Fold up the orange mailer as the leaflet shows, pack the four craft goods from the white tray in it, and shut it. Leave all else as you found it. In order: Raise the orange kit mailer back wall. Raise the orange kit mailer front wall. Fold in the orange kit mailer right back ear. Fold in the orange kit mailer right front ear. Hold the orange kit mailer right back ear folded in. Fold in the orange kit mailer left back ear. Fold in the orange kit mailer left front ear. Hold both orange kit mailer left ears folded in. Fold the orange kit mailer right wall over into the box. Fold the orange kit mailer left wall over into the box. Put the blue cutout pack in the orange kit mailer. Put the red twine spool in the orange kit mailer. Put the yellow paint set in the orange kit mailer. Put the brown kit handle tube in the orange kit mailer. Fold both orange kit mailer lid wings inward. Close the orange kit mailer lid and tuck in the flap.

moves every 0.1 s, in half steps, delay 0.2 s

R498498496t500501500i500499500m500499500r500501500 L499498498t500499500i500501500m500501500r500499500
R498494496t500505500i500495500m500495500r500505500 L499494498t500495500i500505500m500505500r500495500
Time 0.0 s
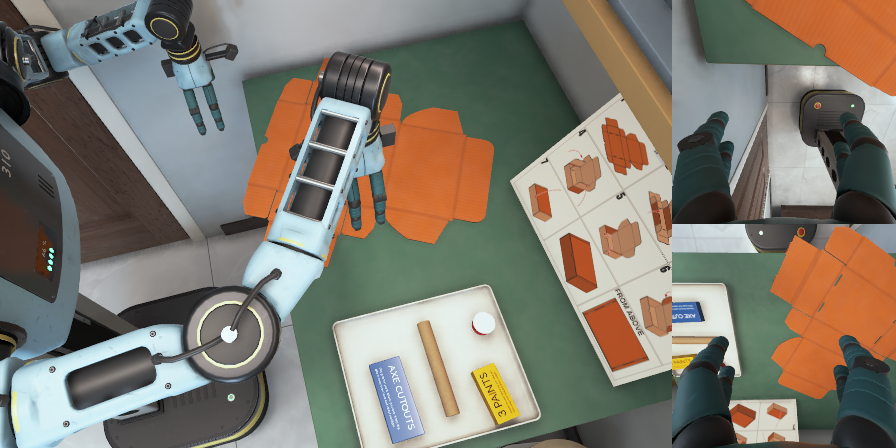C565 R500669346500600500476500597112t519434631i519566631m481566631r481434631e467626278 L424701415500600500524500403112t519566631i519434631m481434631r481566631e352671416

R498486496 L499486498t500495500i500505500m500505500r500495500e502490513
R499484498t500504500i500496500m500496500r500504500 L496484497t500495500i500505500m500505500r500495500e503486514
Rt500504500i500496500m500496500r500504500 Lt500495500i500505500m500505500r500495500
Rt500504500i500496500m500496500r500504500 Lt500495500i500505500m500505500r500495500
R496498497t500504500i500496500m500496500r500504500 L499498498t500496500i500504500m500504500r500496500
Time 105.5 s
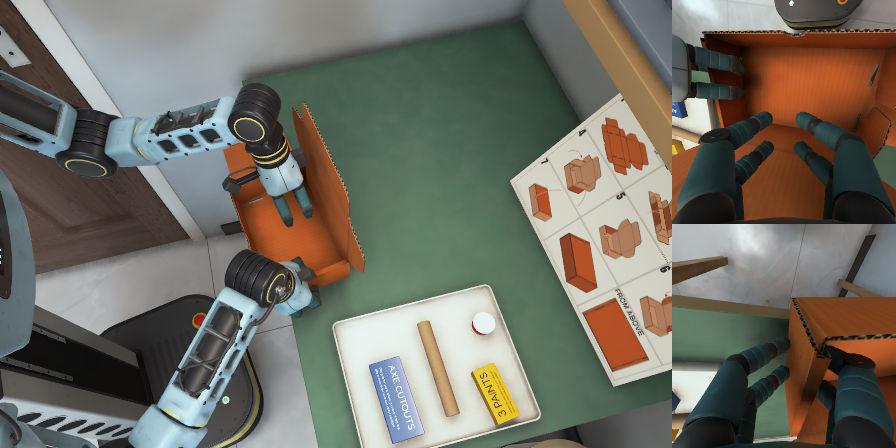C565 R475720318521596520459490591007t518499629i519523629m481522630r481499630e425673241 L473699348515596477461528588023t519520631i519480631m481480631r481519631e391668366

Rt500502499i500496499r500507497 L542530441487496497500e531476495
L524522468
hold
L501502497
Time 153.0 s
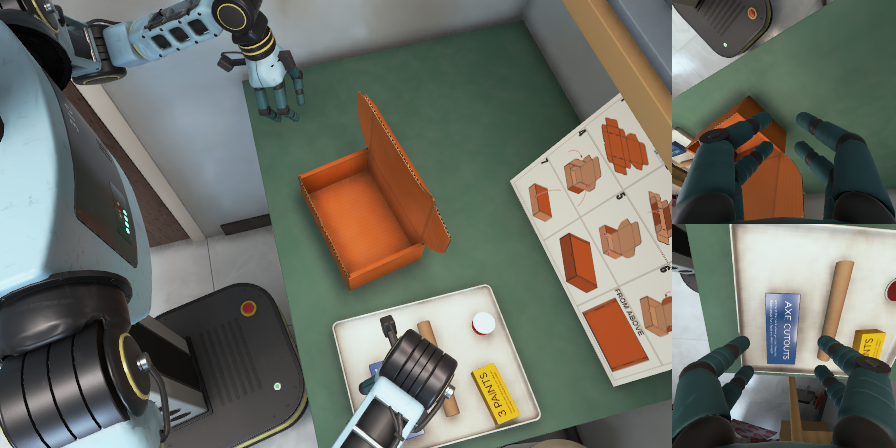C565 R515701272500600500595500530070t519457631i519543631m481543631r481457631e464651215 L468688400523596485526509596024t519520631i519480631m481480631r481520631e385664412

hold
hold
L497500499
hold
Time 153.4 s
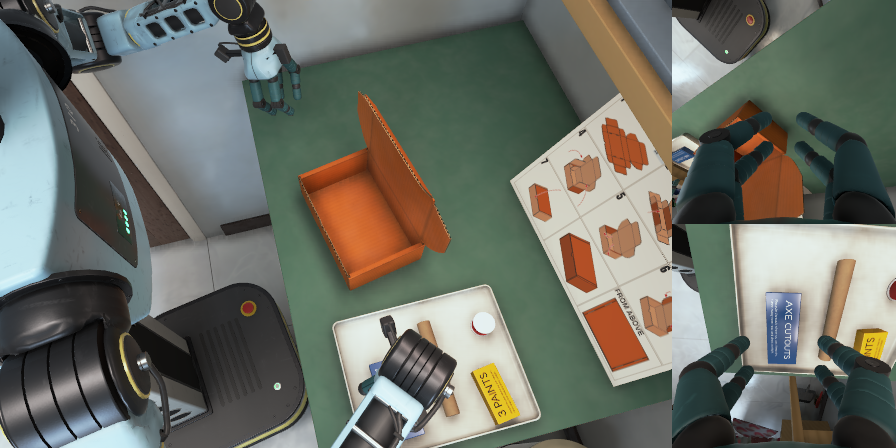C565 R515701272500600500595500530070t519457631i519543631m481543631r481457631e464651215 L467687402522596484530509595024t519520631i519480631m481480631r481520631e383661415

R498520501
R496554500500502500500
R494580501500504500500
R494584501
R496574500
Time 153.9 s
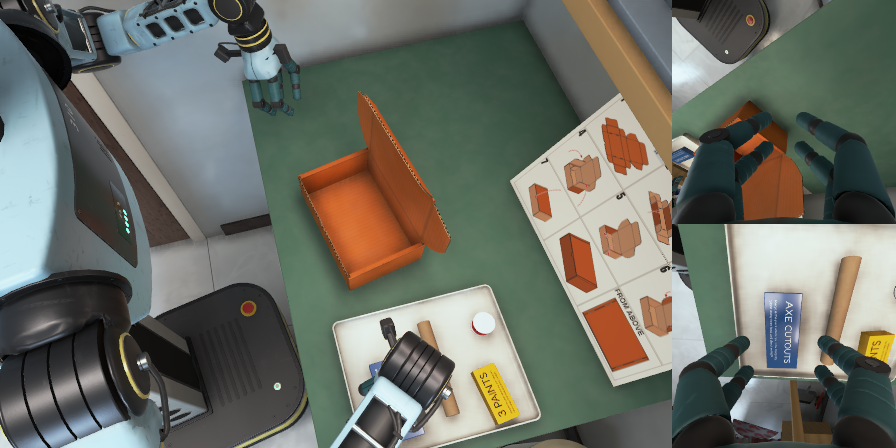C565 R515708272499600500596501529070t519457631i519543631m481543631r481457631e463653216 L467688402522596484530509595024t519520631i519480631m481480631r481520631e383661415

R497564499501502497500
R497548499
R497528499
hold
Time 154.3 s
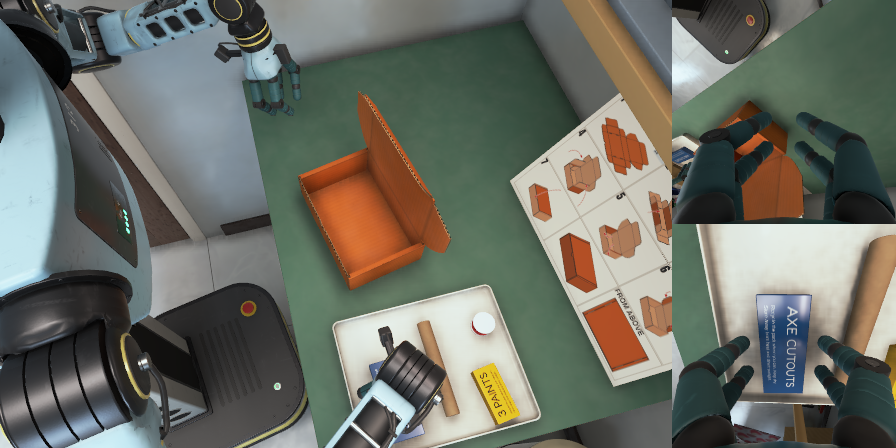C565 R515720272500600500596500528070t519457631i519543631m481543631r481457631e461656218 L467688402522596484530509595024t519520631i519480631m481480631r481520631e383661415

R498504501500500500500
R498500501
hold
hold
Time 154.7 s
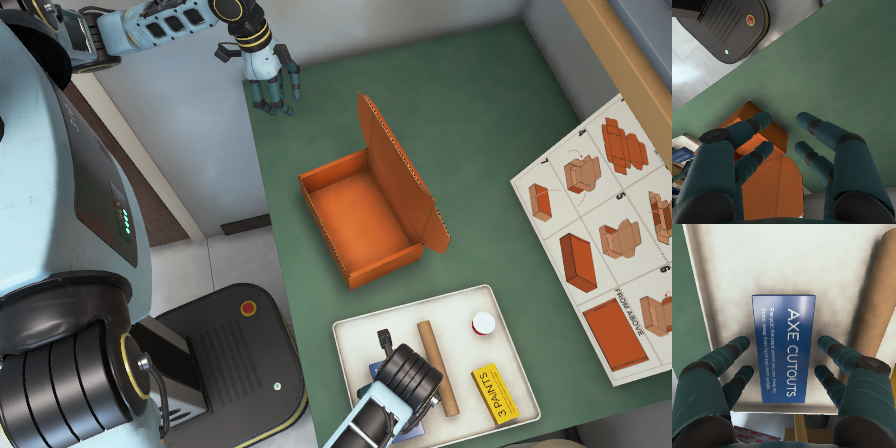C565 R514721272500600500596500528070t519457631i519543631m481543631r481457631e461657218 L467688402522596484530509595024t519520631i519480631m481480631r481520631e383661415

hold
hold
R499498498
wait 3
Rt500505500i500495500m500495500r500504500
hold
Rt500505500m500495500r500504500
Rt500505500i500495500m500495500r500504500
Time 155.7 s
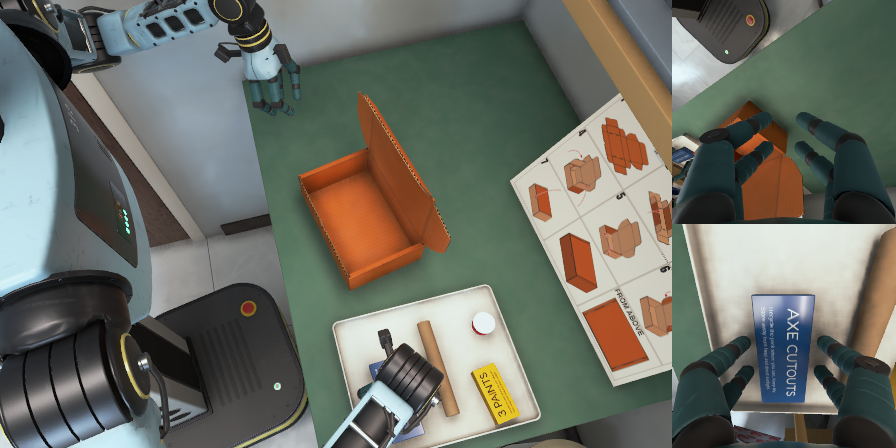C565 R514721272500600500596500528064t519460631i519540631m481540631r481459631e461656218 L467688402522596484530509595024t519520631i519480631m481480631r481520631e383661415

Rt500505500i500495500m500495500r500504500
Rt500505500i500495500m500495500r500505500
Rt500505500i500495500m500495500r500505500
Rt500500499i500499500m500495500r500505500
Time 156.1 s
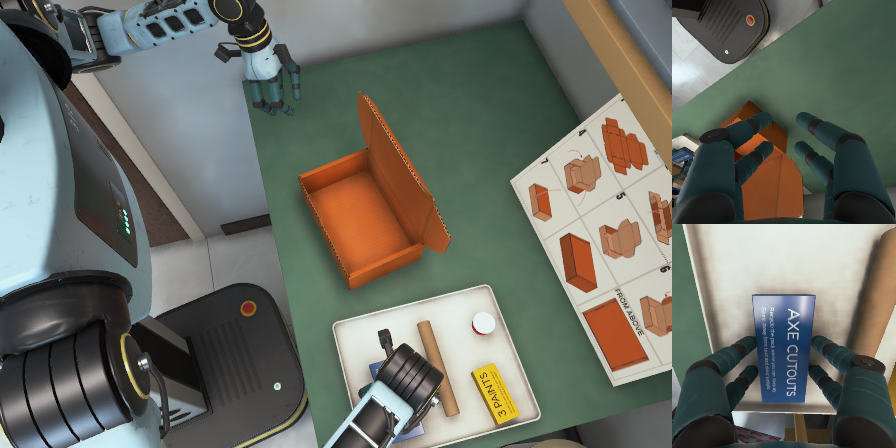C565 R514721272500600500596500528053t519466631i519535631m481535631r481463631e461656218 L467688402522596484530509595024t519520631i519480631m481480631r481520631e383661415

Rt500499500m500501500r500505500
Rt500505499i500492499m500493499r500507499
Rt500511498i500484497m500485497r500515497
Rt500515497i500478495m500478495r500521495
Rr500521495
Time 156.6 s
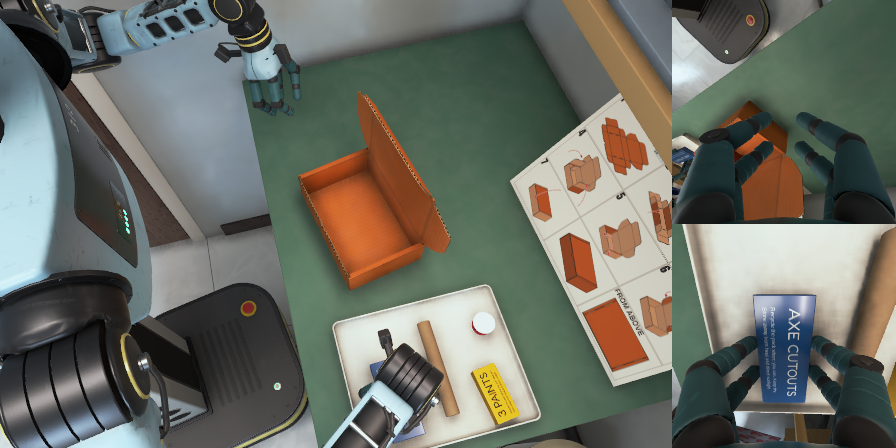C565 R514721272500600500596500528051t519467631i519534631m481534631r481466631e461656218 L467688402522596484530509595024t519520631i519480631m481480631r481520631e383661415

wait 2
R498460501
R498424505
R494400528
R487400554
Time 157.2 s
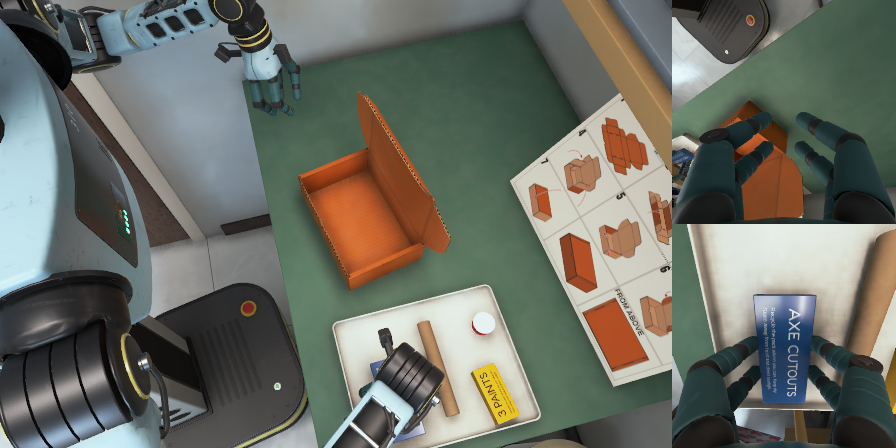C565 R515718272500600500596500528048t519468630i519533631m481533631r481468631e461656218 L467688402522596484530509595024t519520631i519480631m481480631r481520631e383661415

R481414586
R474434609500498500500e551528571
R472456626500496500500e559526582
R470474632500494500500e564516587
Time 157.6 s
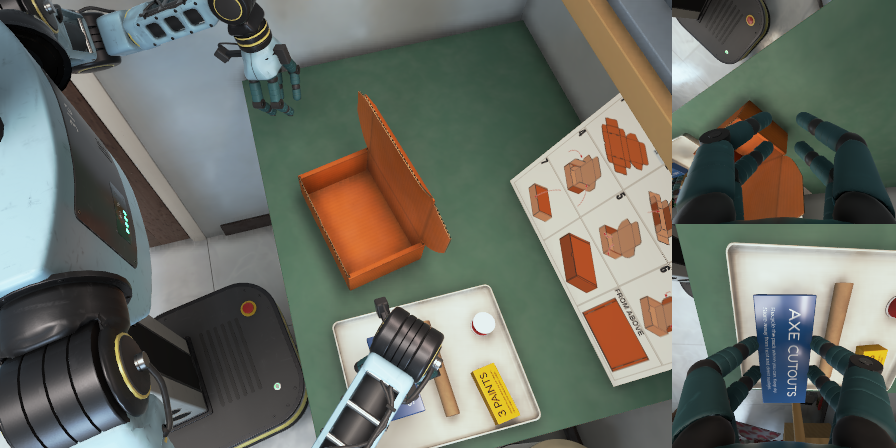C565 R512702284500600500596500528048t519468630i519533631m481533631r481468631e467657223 L467688402522596484529509595024t519520631i519480631m481480631r481520631e383661415

R469488634501494502500e564508591
R469496634501492502500e557506599
R469500634502492499500e543510608
R468500637502492499500
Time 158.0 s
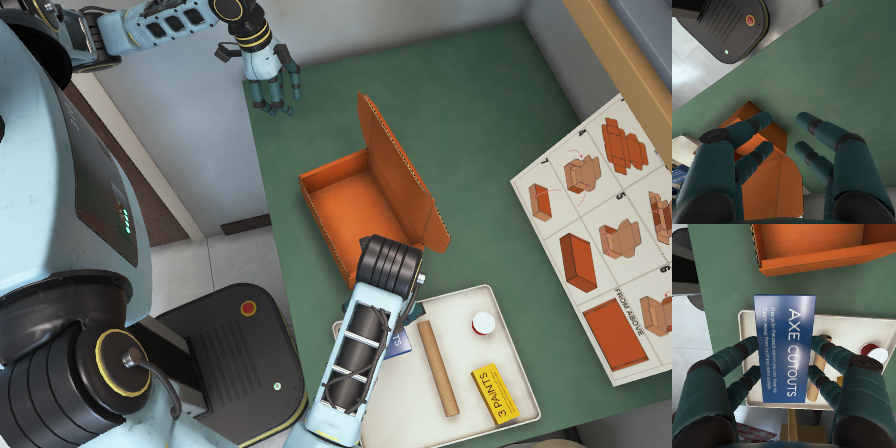C565 R508699307500600499595501531048t519468630i519533631m481533631r481468631e478660239 L467688402522596484529509595024t519520631i519480631m481480631r481520631e383661415

R468500637502492499500
R468500637503492501500
R468502637503492501500
R468502637502492499500
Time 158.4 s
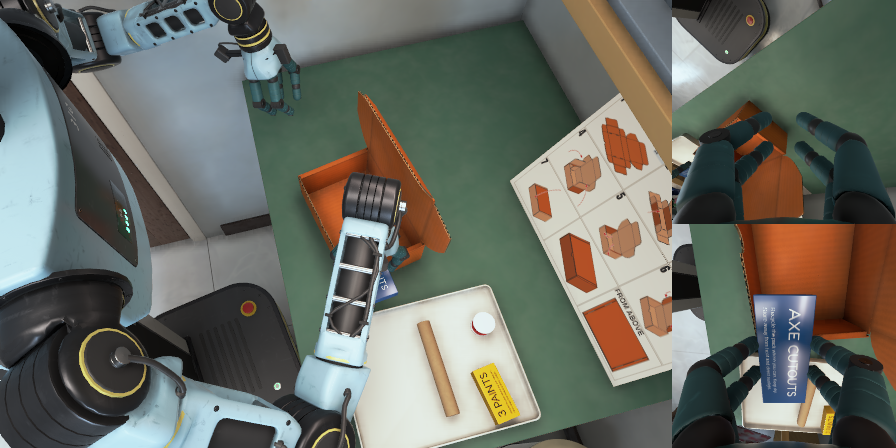C565 R504699327500600499594501535048t519468630i519533631m481533631r481468631e482661253 L467688402522596484529509595024t519520631i519480631m481480631r481520631e383660415

R468502637504492498500
R469500630504492498500
R476498590
R486498547
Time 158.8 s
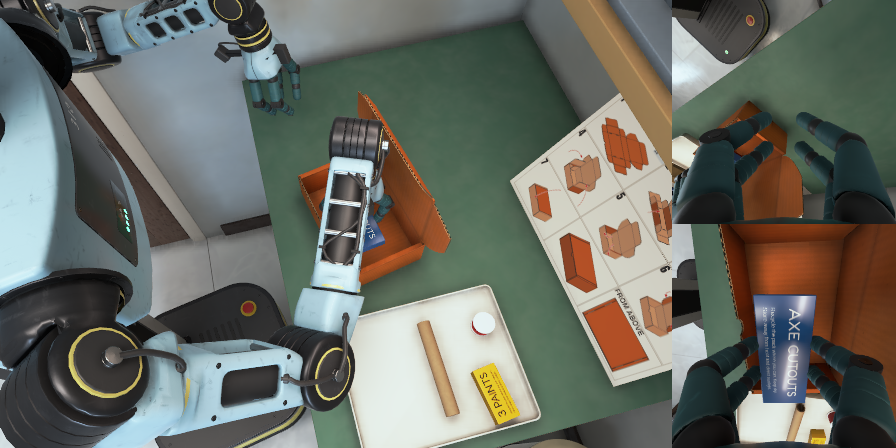C565 R499700350500600499592501539048t519468630i519533631m481533631r481468631e482660275 L467688402522596484529509595024t519520631i519480631m481480631r481520631e383660415

hold
hold
hold
hold
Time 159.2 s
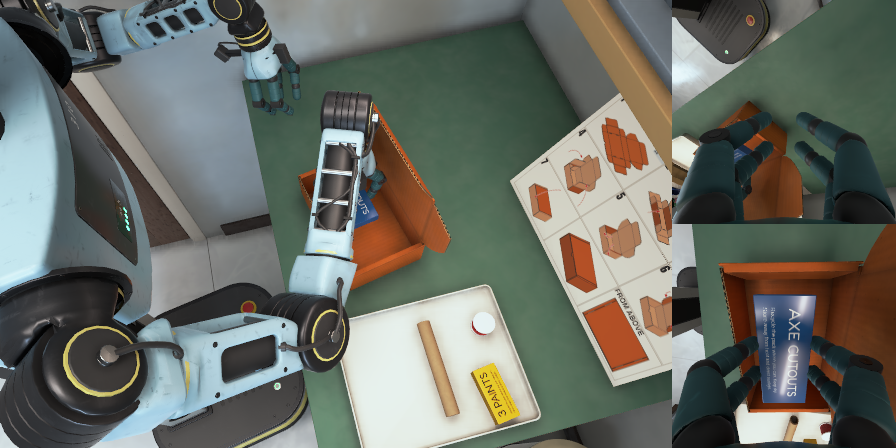C565 R497700359500600499591500541048t519468630i519533631m481533631r481468631e481658285 L467688402522596484530509595024t519520631i519480631m481480631r481520631e383661415

hold
R503524505
R506550513
R506570513
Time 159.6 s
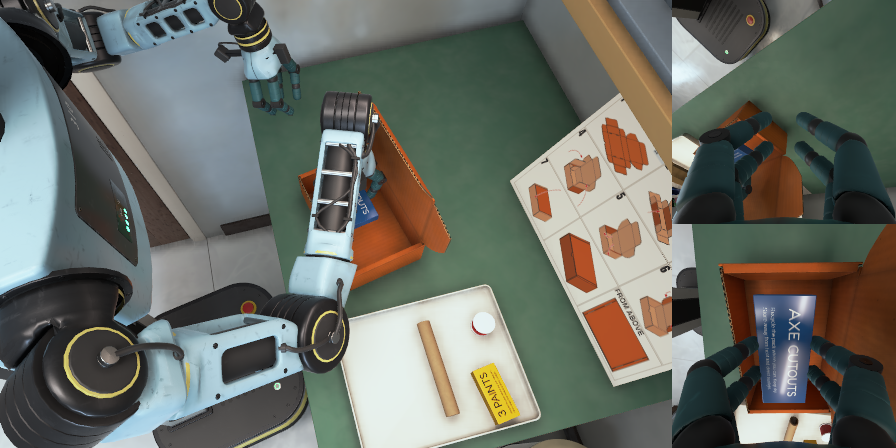C565 R497701359500600500591500541048t519468630i519533631m481533631r481468631e481658285 L467688402522596484530509595024t519520631i519480631m481480631r481520631e382660415

R504576509
R501576502
R499570498
R498558496
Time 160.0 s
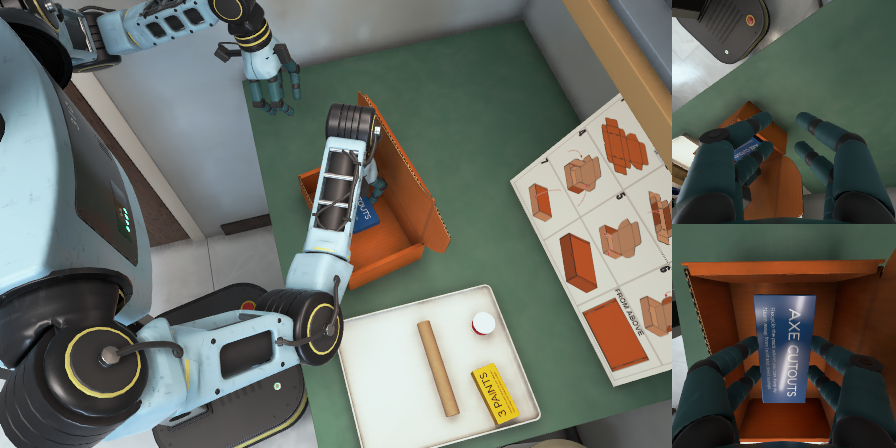C565 R498713362500600499591500541048t519468630i519533631m481533631r481468631e478659288 L467688402522596484530509595024t519520631i519480631m481480631r481520631e383660415

R500542496
R500524496
hold
R499504498
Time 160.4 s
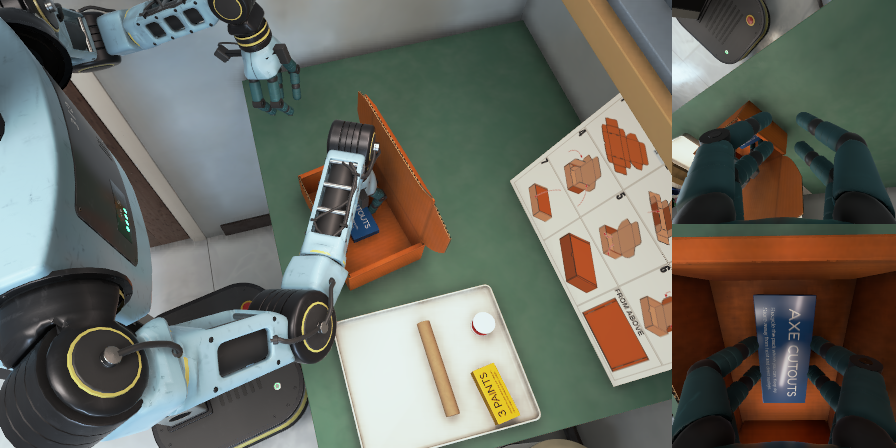C565 R498721361500600500591500541048t519468630i519533631m481533631r481468631e477660288 L467688402522596484530509595024t519520631i519480631m481480631r481520631e382660415

hold
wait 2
Rt500506499i500489498m500489498r500510498
Rt500499500i500499500m500499500r500499500
Rt500498500i500502500m500502500r500498500
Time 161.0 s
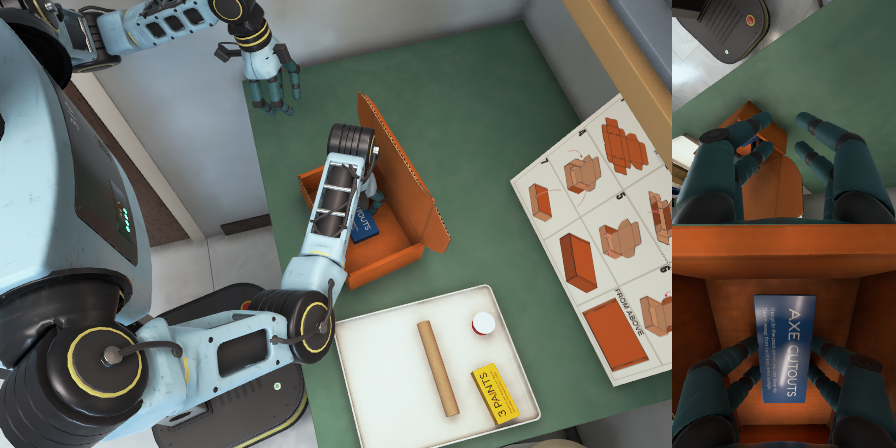C565 R498722361500600500591500541051t519466631i519534631m481534631r481466631e477660288 L467688402522596484530509595024t519520631i519480631m481480631r481520631e383661415

Rt500496500i500504500m500504500r500496500
Rt500492500i500508500m500508500r500493500
Rt500492500i500508500m500508500r500493500
Rt500495500i500504500m500505500r500495500
Rt500499500r500498500
hold
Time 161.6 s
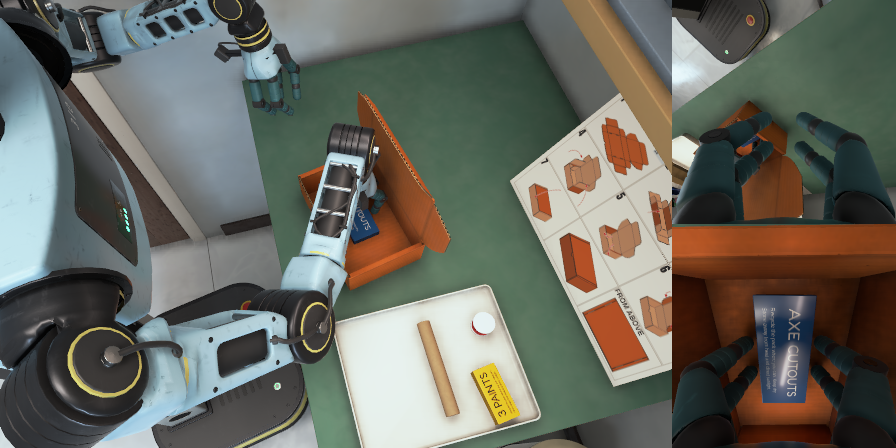C565 R498722361500600500591500541065t519460631i519541631m481540631r481460631e477660288 L467688402522596484530509595024t519520631i519480631m481480631r481520631e383661415

hold
R496460497t500513500i500488500m500488500r500512500
R495424498e520488495
R494396496t500503500i500497500m500497500r500503500
R499390489t500504500i500493499m500492499r500507499
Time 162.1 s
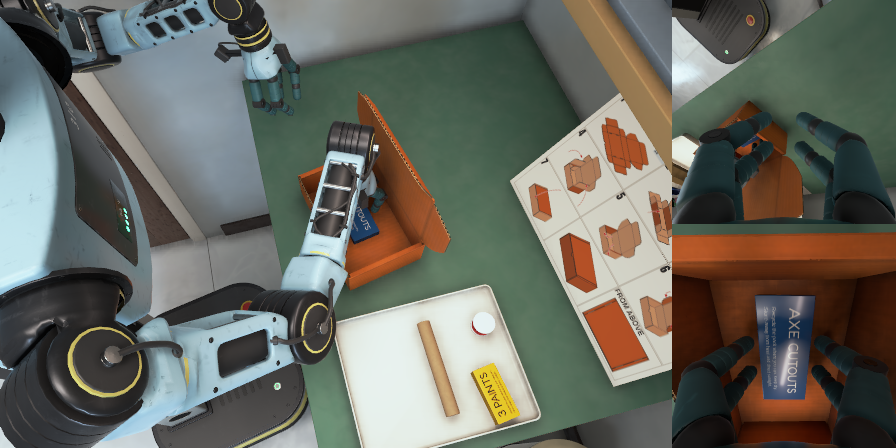C565 R498719361500600500591500541055t519465631i519537631m481537631r481464631e477660288 L467688402522596484530509595024t519520631i519480631m481480631r481520631e383661415

R511404463498490501500t500502500i500496500m500496500r500503500
R524426432498480501500t500505500i500492499m500492499r500508499
R540454402498472501500t500500501i500499500m500499500r500501500
R548478382498466501500t500500501
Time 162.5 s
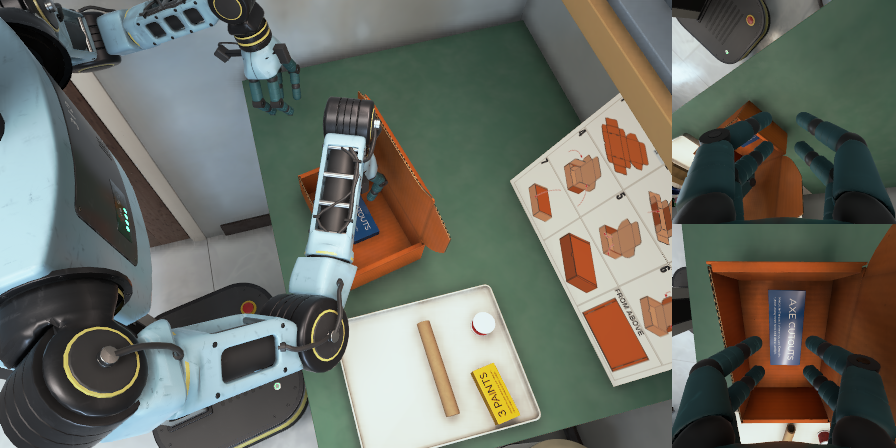C565 R498702359500600500590499544043t519470631i519530631m481529631r481470631e481658285 L467688402522596483530510595024t519520631i519480631m481480631r481520631e382661415

R552492373498462501500
R552498368498460501500t500500499
R555500369498460501500t500500499
R554500367498460501500
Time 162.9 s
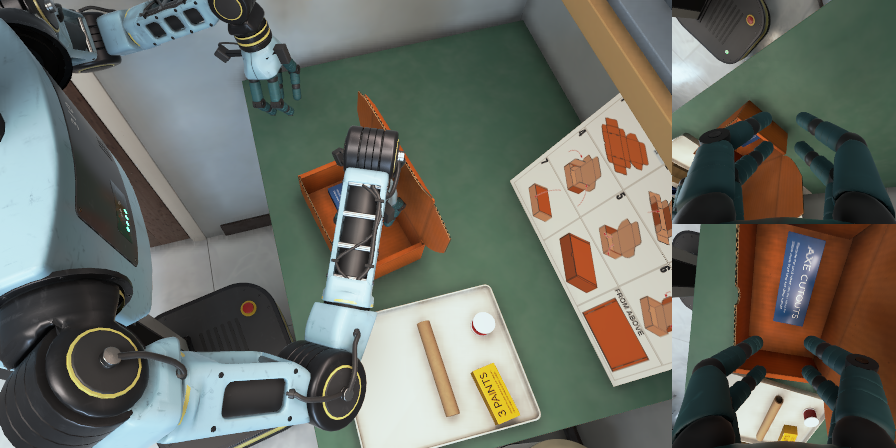C565 R506698340500600501580499560042t519471632i519529631m481528631r481471631e486658270 L467688402522596483530510595024t519520631i519480631m481480631r481520631e383661415

R555500369497462499500
R555500369497462499500
R558500379498458501500
R562500392498456501500
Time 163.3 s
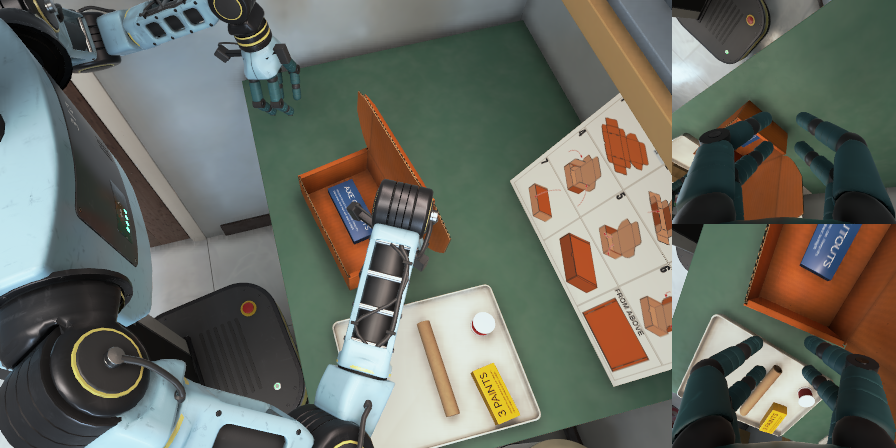C565 R515698318500600501564499577042t519471631i519529631m481528631r481471631e487656250 L467688402522596483530510595024t519520631i519480631m481480631r481520631e382661415

R566502418498454501500
R570504443499452498500
R571504467499452498500
R571504485499452498500
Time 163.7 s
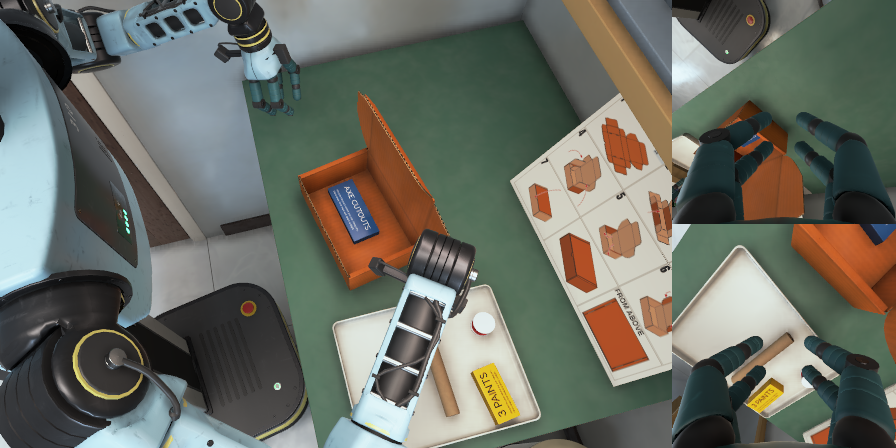C565 R527698300500600500539500592042t519471631i519529631m481528631r481471631e488648235 L467688402522596484530509595024t519520631i519480631m481480631r481520631e382661415

R569504499500452500500
R569506508499450498500
R569506512499450498500
R571506516499452498500
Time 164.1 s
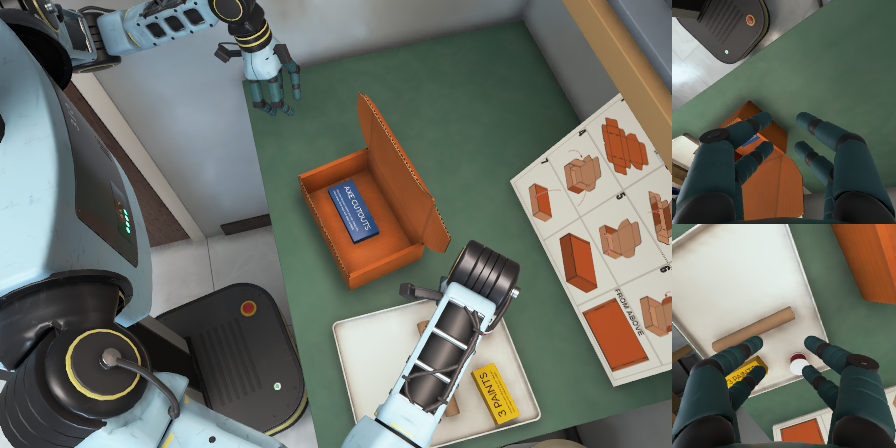C565 R539700299499600500512500599042t519471631i519529631m481528631r481471631e492646239 L467688402522596484530509595024t519520631i519480631m481480631r481520631e383661415

R572504518501452497500
R566504516501454497500
R547502512501466497500
hold
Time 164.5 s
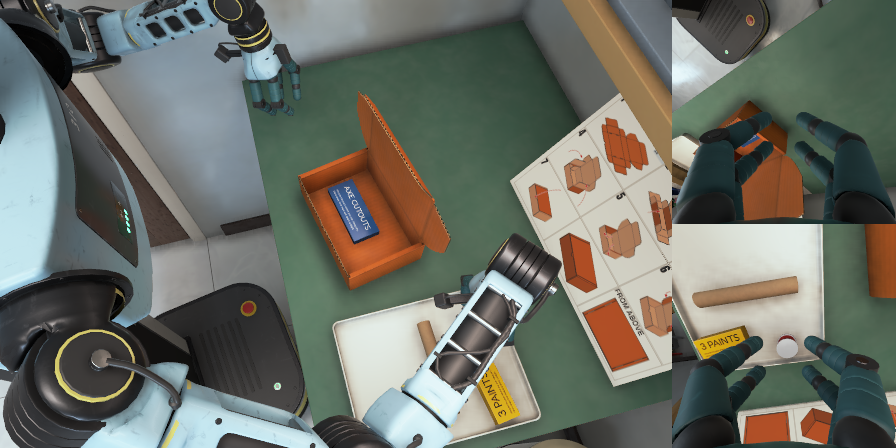C565 R550701301499600500487500599042t519471631i519529631m481528631r481471631e495644246 L467688402522596484529509595024t519520631i519480631m481480631r481520631e382661415

hold
hold
hold
hold
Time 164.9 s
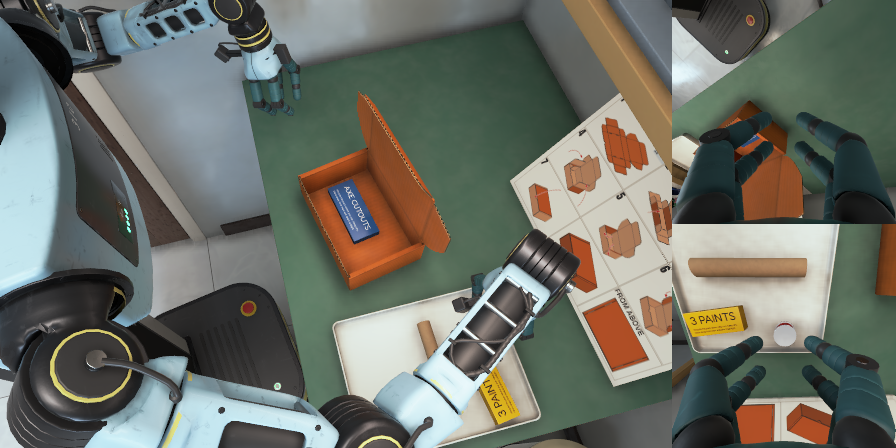C565 R554701302500600500476500597042t519471631i519529631m481528631r481471631e497642251 L467688402522596484530509595024t519520631i519480631m481480631r481520631e382661415

R500536500
R501568502
R501584502
R500580500
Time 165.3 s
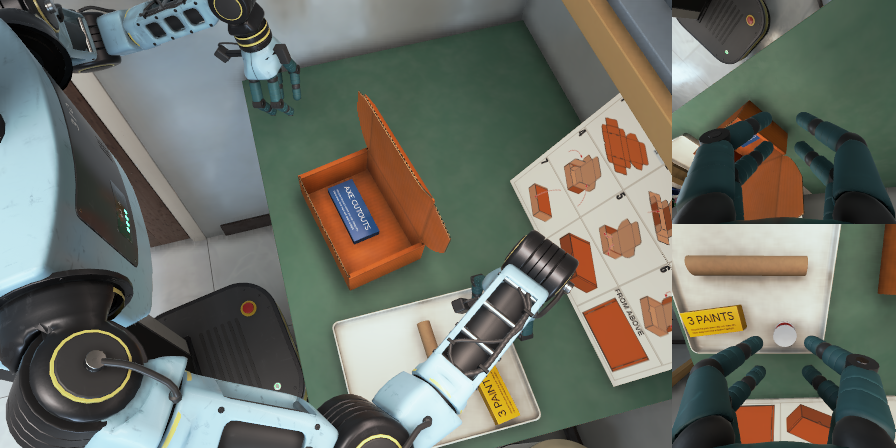C565 R555704302500600500476500597042t519471631i519529631m481528631r481471631e497643251 L467688402522596484530509595024t519520631i519480631m481480631r481520631e382660415

R497568499
R497556499
R497538499
hold
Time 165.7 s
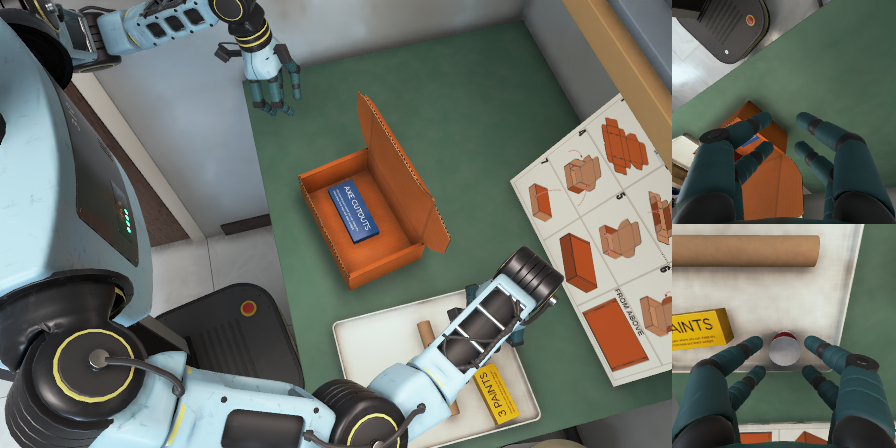C565 R555717303500600500476500597042t519471631i519529631m481528631r481471631e496646256 L467688402522596484530509595024t519520631i519480631m481480631r481520631e382661415

hold
hold
hold
Rt500504500i500495500m500496500r500505500
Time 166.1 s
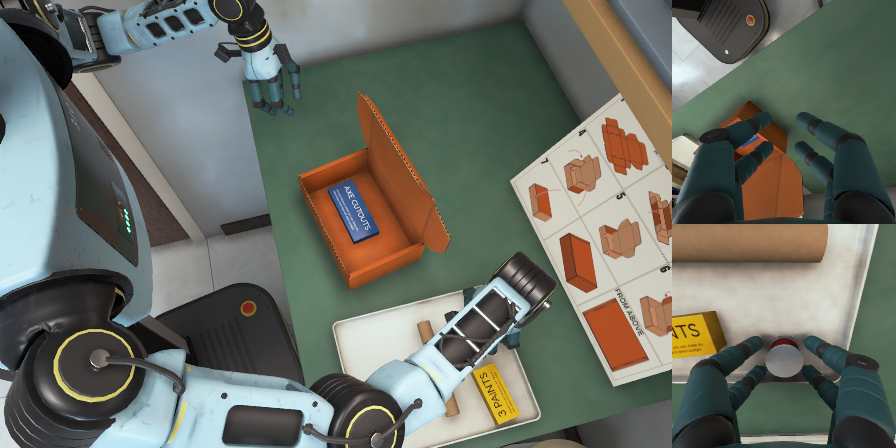C565 R555721303500600500476500597042t519471631i519529631m481528631r481471631e495647258 L467688402522596484530509595024t519520631i519480631m481480631r481520631e382661415

hold
Rt500504500m500496500
Rt500504500i500495500m500496500r500505500
Rt500504500m500496500
Rt500504500i500495500m500496500r500504500
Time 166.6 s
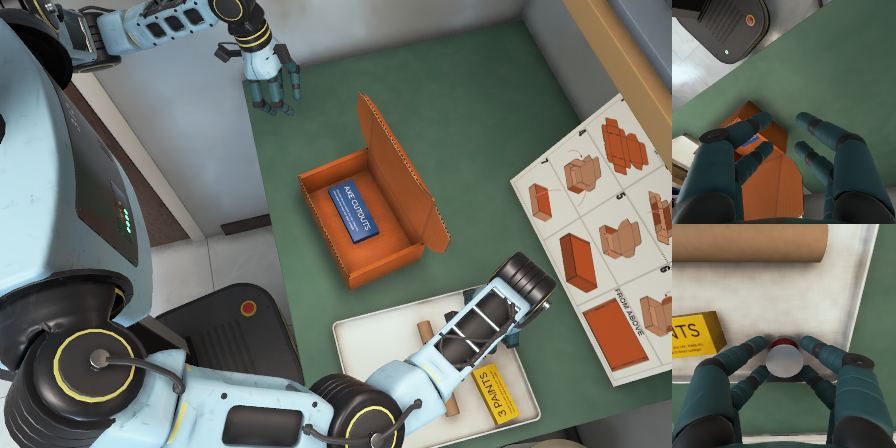C565 R555721303500600500476500597033t519475631i519524631m481525631r481476631e495647258 L467688402522596484530509595024t519520631i519480631m481480631r481520631e382661415

Rt500504500i500496500m500496500r500504500
Rt500504500i500496500m500496500r500504500
Rt500504500i500495500m500496500r500504500
Rt500504500i500495500m500496500r500504500
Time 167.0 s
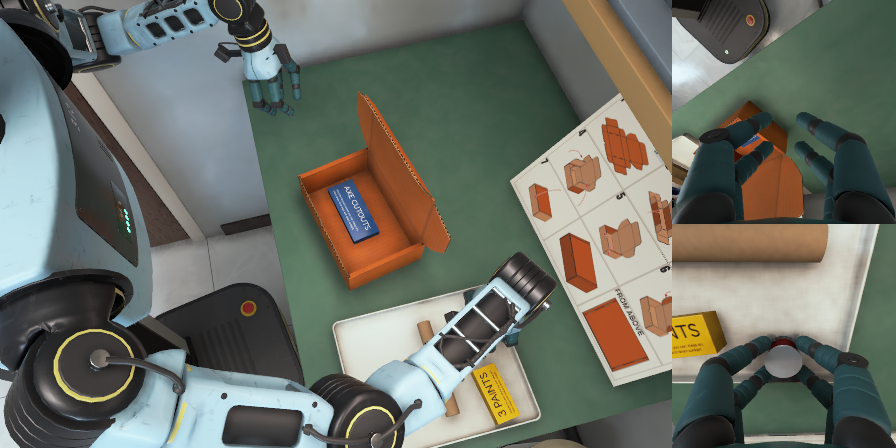C565 R555721303500600500476500597022t519480631i519519631m481519631r481481631e495647258 L467688402522596484530509595024t519520631i519480631m481480631r481520631e382661415

Rt500499500i500501500m500496500r500504500
Rt500501500i500498499m500499500r500501500
Rt500506498i500490497m500493498r500508497
Rt500510496i500484494m500488495r500513494
Rt500509497m500487495r500513495
hold
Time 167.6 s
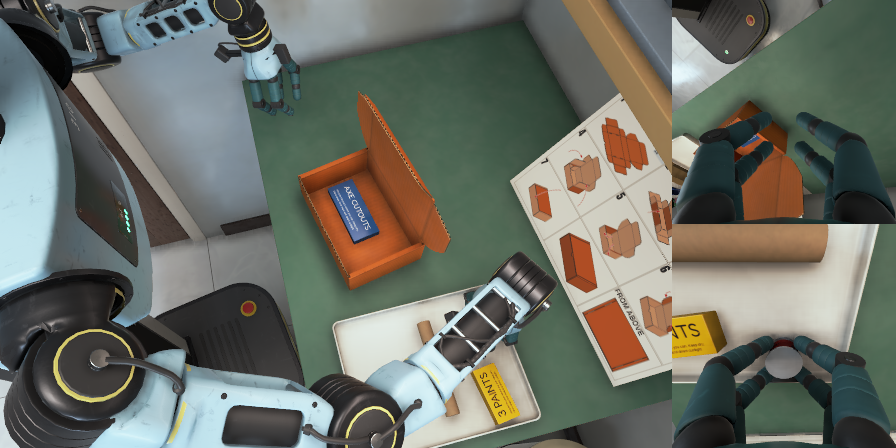C565 R555721303500600500476500597019t519482631i519517631m481517631r481483631e495647257 L467688402522596484530509595024t519520631i519480631m481480631r481520631e382661415

hold
R495460498500498500500
R492426497500492500500e511478468
R481416494500480500500
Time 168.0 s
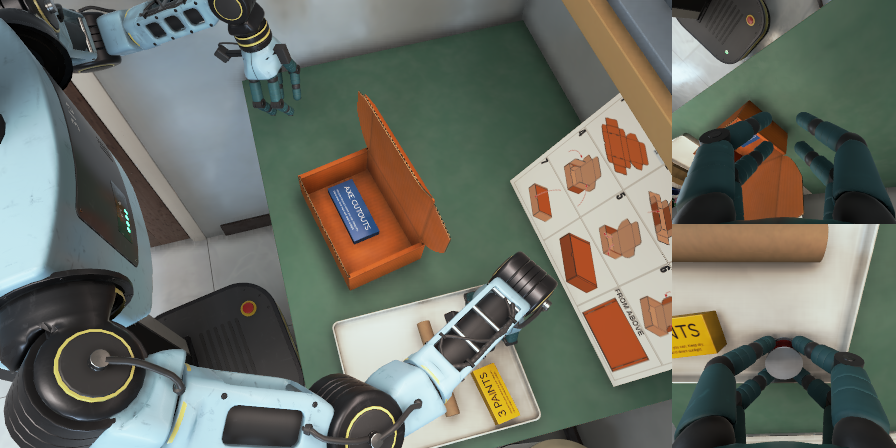C565 R555720303500600500476500597016t519484630i519516631m481515630r481485630e495647257 L467688402522596484530509595024t519520631i519480631m481480631r481520631e382661415

R471430492500466500500t500509497i500485494m500487495r500514495
R463452489498456501500t500510496i500483493m500485493r500516493
R462468490498452501500t500511496i500481492m500483493r500518493
R461480488499450503500
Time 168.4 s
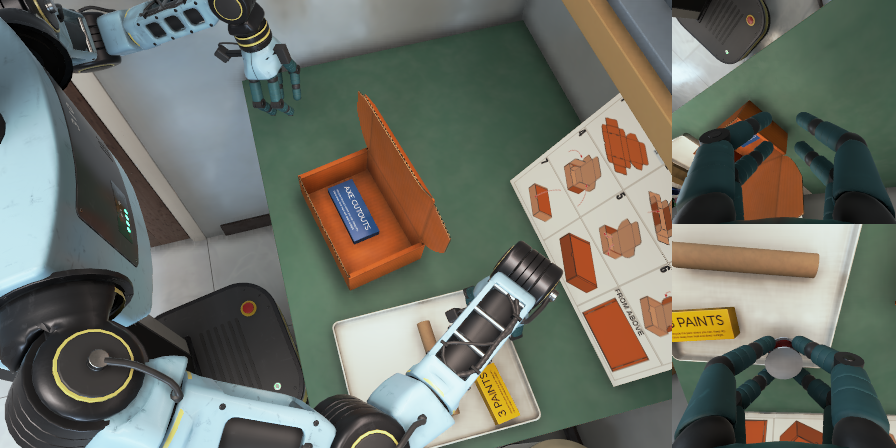C565 R553709302501600500467500594016t519484630i519516631m481515630r481485630e496644250 L467688402522596484530509595024t519520631i519480631m481480631r481520631e382660415

R461484488501450502500
R461486488501450502500
R462486490500450500500
R462488490498450501500
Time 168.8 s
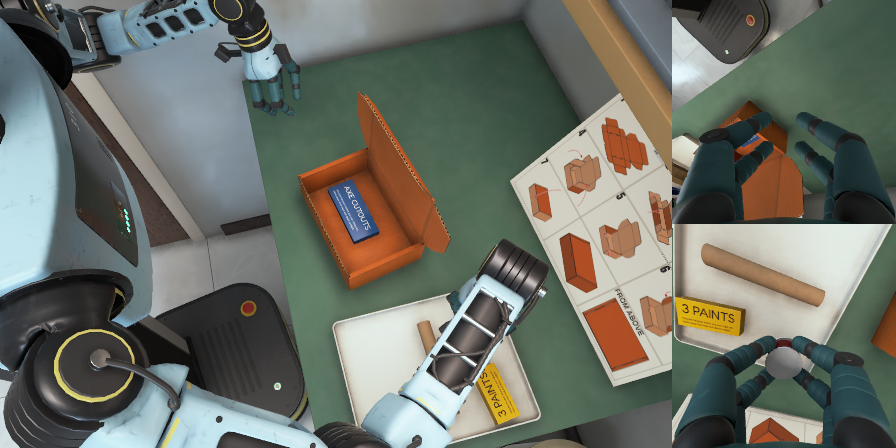C565 R547705301501600500442500581015t519484630i519516631m481515630r481485630e495643244 L467688402522596484530509595024t519520631i519480631m481480631r481520631e382660415

R462488490499452503500
R462488490501452502500t499509497i500484493m500486494r500514494
R461488493501452502500t499510496i500482492m500485493r500516493
R459488494500450500500t499507498i500487495m500489496r500512495
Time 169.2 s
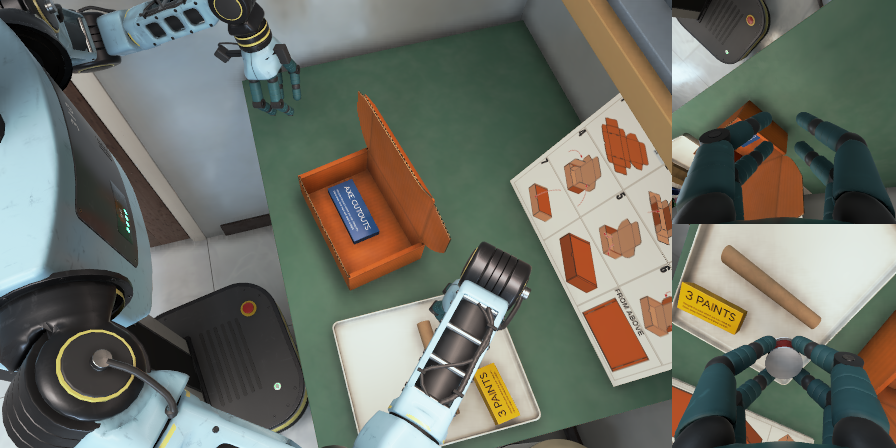C565 R540703299501600500421501561015t519484630i519516631m481515630r481485630e494642238 L467688402522596484530509595024t519520631i519480631m481480631r481520631e382661415

R458488497500450500500
R459488498500450500500
R459490503498452501500
R458490510498452501500
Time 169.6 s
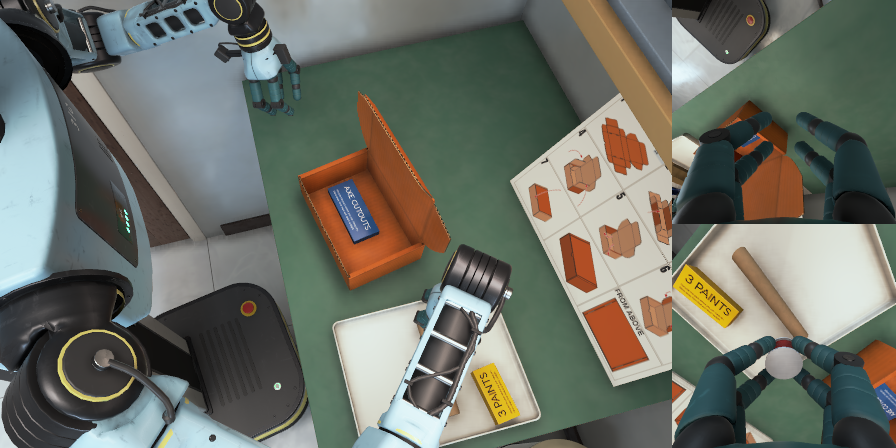C565 R534701298501600500407500536016t519484630i519516631m481515630r481485630e492641234 L467688402522596484530509595024t519520631i519480631m481480631r481520631e382660415

R455490518501452502500
R451490531501450502500
R447492547501452502500
R444496575500454500500
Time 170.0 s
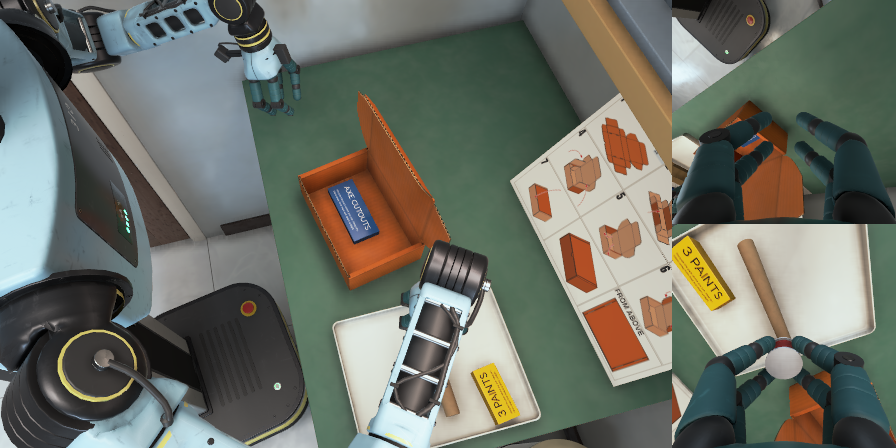C565 R527699300501600500400501509016t519484631i519516631m481515630r481485630e492640232 L467688402522596484530509595024t519520631i519480631m481480631r481520631e383661415

R441498601500460500500
R441500619500464500500
R442502625500468500500
R443500627500470500500
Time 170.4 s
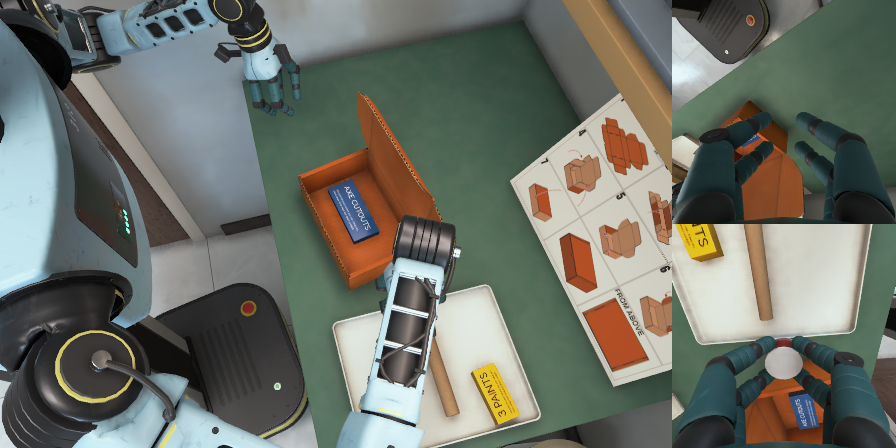C565 R518698311500600500402500482016t519484631i519516631m481515630r481485630e494642238 L467688402522596484530509595024t519520631i519480631m481480631r481520631e383661415

R444502620502472499500t500509497i500485495m500487495r500514495
R460500585502480499500t500510496i500483493m500485493r500516493
Rt500511495i500481492m500483492r500518492
R491498513
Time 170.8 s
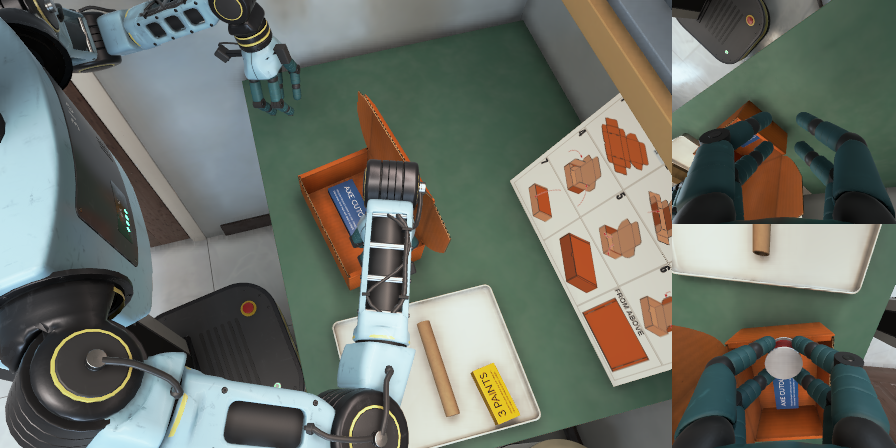C565 R508699334500600500407500463016t519484630i519516631m481515630r481485630e496646260 L467688402522596484529509595024t519520631i519480631m481480631r481520631e383660415

Rt499507498i500487495m500489496r500512495
Rt499506498
hold
hold
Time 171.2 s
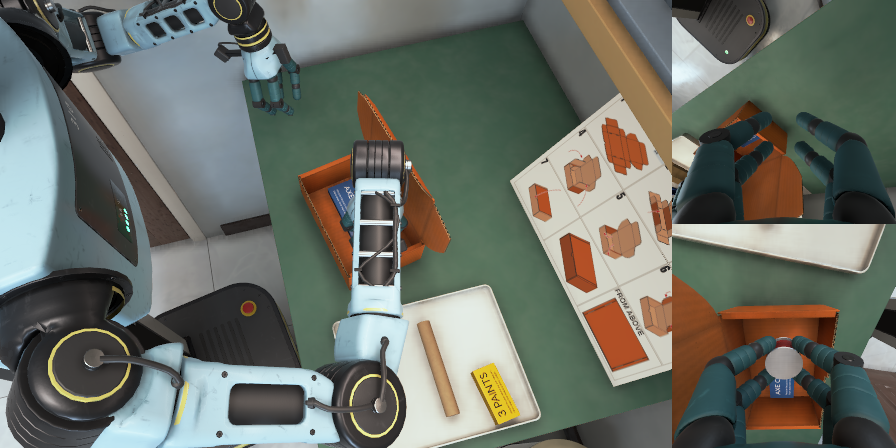C565 R507699338500600500408500460015t519484630i519516631m481515630r481485630e496647262 L467688402522596484530509595024t519520631i519480631m481480631r481520631e382660415

R504524500500498500500
R508550503
R508570503
R504576500t500509497i500485494m500487494r500514494
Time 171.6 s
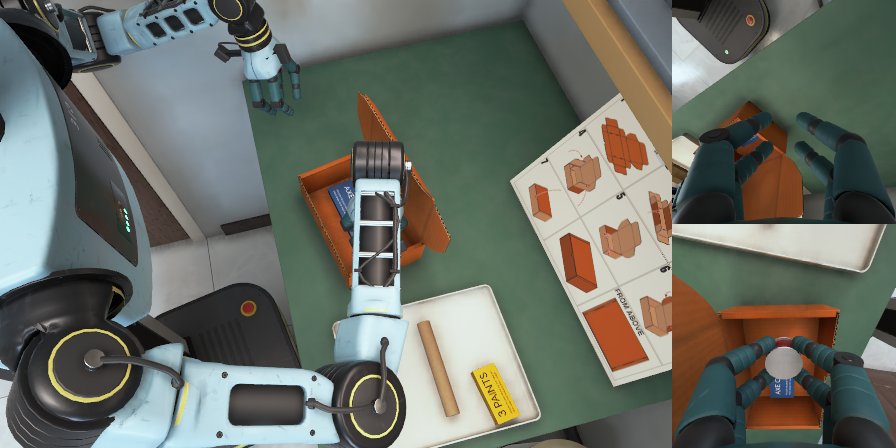C565 R507700338500600500409500460016t519484630i519516631m481515630r481485630e496647262 L467688402522596484530509595024t519520631i519480631m481480631r481520631e382660415

R504576498t500510496i500483493m500485493r500516493
R501570497t500511496i500481492m500483492r500518492
R499558498m500484493
R498542496
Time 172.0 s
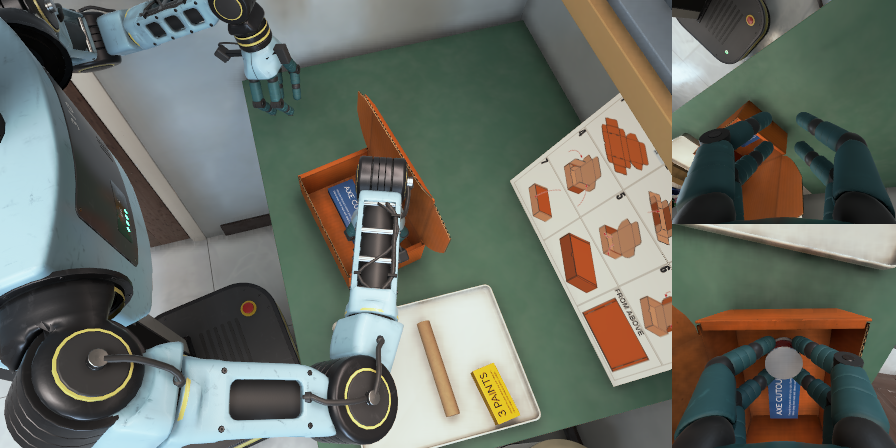C565 R508714339499600500409499459015t519484630i519516631m481515630r481485630e493651264 L467688402522596484530509595024t519520631i519480631m481480631r481520631e382660415

R498524496
Rt499508497i500484493m500487494r500515494
R499504498t499507498i500487495m500489496r500512496
hold
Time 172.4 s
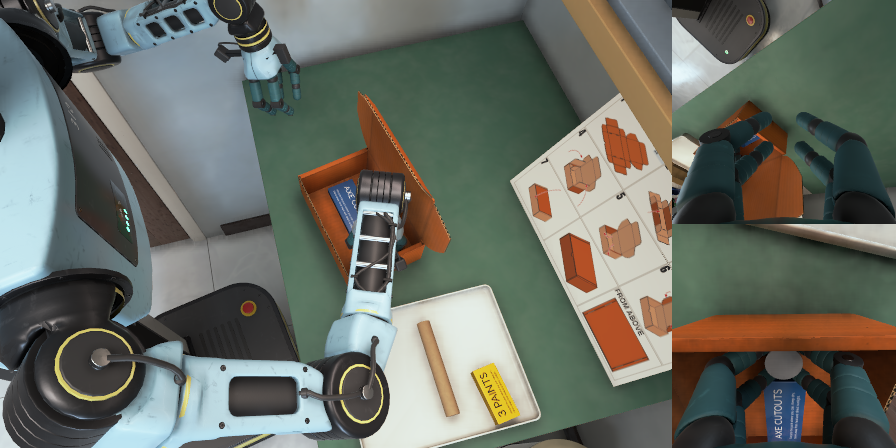C565 R508721339500600500409500459015t519484630i519516631m481515630r481485630e492652265 L467688402522596484530509595024t519520631i519480631m481480631r481520631e382660415

hold
hold
Rt500504499i500494498m500494498r500506498
Rt500501500i500499500m500499500r500500499
Rt500498500i500502500m500502500r500498500
